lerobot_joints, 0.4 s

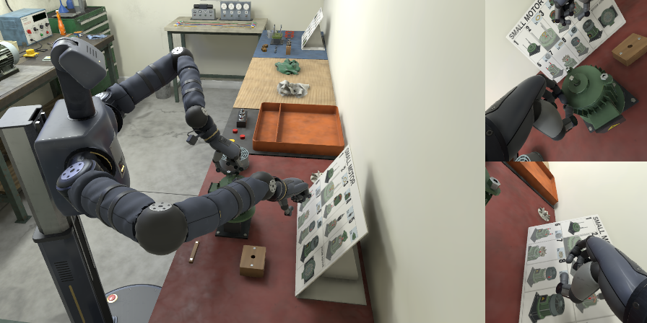R joints 113 57 -121 103 79 -23 6, 620 -221 172, 36 0 -93, 66 71 26, 10, tips 18 29 106, 18 65 108, 6 44 74, -10 40 66, -22 39 60. L joints 114 26 -111 122 64 -60 81, 460 0 166, 1 0 -100, -90 44 -1, 2, tips 23 -35 106, 18 -60 109, 6 -45 62, -10 -43 56, -22 -41 51. Torso joints 690. Base. Camera 299 -1021 873, 17 83 -54, 98 -21 -1
{"right_j1.pos": 112.6, "right_j2.pos": 56.9, "right_j3.pos": -121.4, "right_j4.pos": 103.4, "right_j5.pos": 78.7, "right_j6.pos": -23.4, "right_j7.pos": 6.3, "right_grip.pos": 11, "right_thumb_x.pos": 17.8, "right_thumb_y.pos": 29.0, "right_thumb_z.pos": 106.2, "right_index_x.pos": 17.8, "right_index_y.pos": 64.6, "right_index_z.pos": 108.2, "right_middle_x.pos": 6.5, "right_middle_y.pos": 43.8, "right_middle_z.pos": 73.9, "right_ring_x.pos": -9.7, "right_ring_y.pos": 39.8, "right_ring_z.pos": 66.0, "right_little_x.pos": -21.5, "right_little_y.pos": 38.7, "right_little_z.pos": 59.6, "left_j1.pos": 113.8, "left_j2.pos": 26.1, "left_j3.pos": -110.5, "left_j4.pos": 122.2, "left_j5.pos": 64.4, "left_j6.pos": -59.6, "left_j7.pos": 81.0, "left_grip.pos": 3, "left_thumb_x.pos": 23.5, "left_thumb_y.pos": -35.3, "left_thumb_z.pos": 106.4, "left_index_x.pos": 18.1, "left_index_y.pos": -60.3, "left_index_z.pos": 108.6, "left_middle_x.pos": 6.3, "left_middle_y.pos": -45.2, "left_middle_z.pos": 62.4, "left_ring_x.pos": -10.0, "left_ring_y.pos": -42.6, "left_ring_z.pos": 55.7, "left_little_x.pos": -21.8, "left_little_y.pos": -41.5, "left_little_z.pos": 51.0, "t1.pos": 689.7, "forward.pos": 0.0, "left.pos": 0.0, "turn_left.pos": 0.0}

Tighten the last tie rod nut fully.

{"right_j1.pos": 112.6, "right_j2.pos": 56.9, "right_j3.pos": -121.4, "right_j4.pos": 103.4, "right_j5.pos": 78.7, "right_j6.pos": -23.4, "right_j7.pos": 6.3, "right_grip.pos": 11, "right_thumb_x.pos": 17.2, "right_thumb_y.pos": 28.9, "right_thumb_z.pos": 106.4, "right_index_x.pos": 17.8, "right_index_y.pos": 65.0, "right_index_z.pos": 108.2, "right_middle_x.pos": 5.7, "right_middle_y.pos": 43.9, "right_middle_z.pos": 73.6, "right_ring_x.pos": -9.7, "right_ring_y.pos": 39.9, "right_ring_z.pos": 66.1, "right_little_x.pos": -21.4, "right_little_y.pos": 38.7, "right_little_z.pos": 59.6, "left_j1.pos": 113.7, "left_j2.pos": 26.2, "left_j3.pos": -110.5, "left_j4.pos": 122.2, "left_j5.pos": 64.3, "left_j6.pos": -59.6, "left_j7.pos": 81.0, "left_grip.pos": 11, "left_thumb_x.pos": 18.6, "left_thumb_y.pos": -28.6, "left_thumb_z.pos": 106.5, "left_index_x.pos": 17.6, "left_index_y.pos": -64.9, "left_index_z.pos": 107.6, "left_middle_x.pos": 6.3, "left_middle_y.pos": -43.5, "left_middle_z.pos": 70.4, "left_ring_x.pos": -10.0, "left_ring_y.pos": -41.1, "left_ring_z.pos": 61.0, "left_little_x.pos": -21.3, "left_little_y.pos": -40.0, "left_little_z.pos": 55.8, "t1.pos": 689.7, "forward.pos": 0.0, "left.pos": 0.0, "turn_left.pos": 0.0}
